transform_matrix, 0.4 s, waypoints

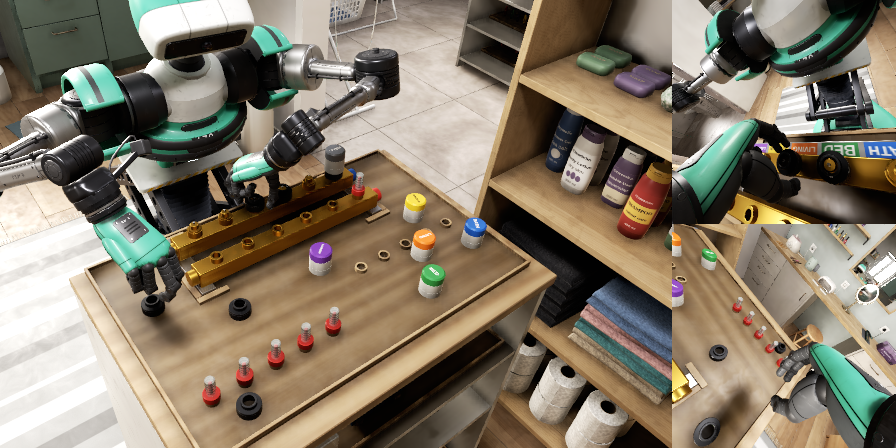R 581 -299 1023, 0 0 -100, 94 35 0, 28, tips 15 25 124, 24 68 125, 6 68 126, -10 40 66, -21 39 59. L 403 -16 945, 0 0 -100, 83 55 0, 47, tips 15 -16 125, 24 -78 126, 6 -78 125, -10 -40 66, -21 -39 59. Base. Camera 1216 -487 1707, -57 49 -66, 60 80 6
right matrix: -0.351 0.937 -0.001 0.581 0.937 0.351 -0.002 -0.299 -0.002 -0.002 -1.000 1.023; gripper: 0.028; thumb: 0.015 0.025 0.124; index: 0.024 0.068 0.125; middle: 0.006 0.068 0.126; ring: -0.010 0.040 0.066; little: -0.021 0.039 0.059
left matrix: -0.550 0.835 0.001 0.403 0.835 0.550 0.003 -0.016 0.002 0.002 -1.000 0.945; gripper: 0.047; thumb: 0.015 -0.016 0.125; index: 0.024 -0.078 0.126; middle: 0.006 -0.078 0.125; ring: -0.010 -0.040 0.066; little: -0.021 -0.039 0.059
base: 0.000 0.000 0.000

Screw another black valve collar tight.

right matrix: -0.350 0.937 -0.001 0.581 0.937 0.350 -0.003 -0.299 -0.002 -0.002 -1.000 1.022; gripper: 0.027; thumb: 0.015 0.026 0.124
left matrix: -0.999 0.051 0.002 0.401 0.051 0.999 0.001 -0.016 -0.002 0.001 -1.000 0.944; middle: 0.006 -0.078 0.126; little: -0.021 -0.039 0.060
